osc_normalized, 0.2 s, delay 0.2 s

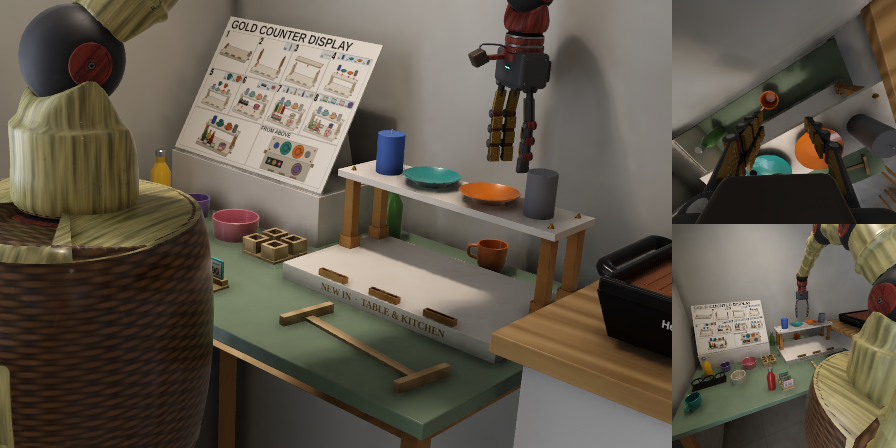R 703 -375 197, -1 0 -100, -70 -72 1, 66. Base. Camera -961 -854 635, 85 41 -32, 45 -89 5

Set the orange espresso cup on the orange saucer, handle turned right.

[0.048, 0.036, -0.245, -0.006, 0.006, -0.071, -0.01, 0.000, 0.000, 0.000]
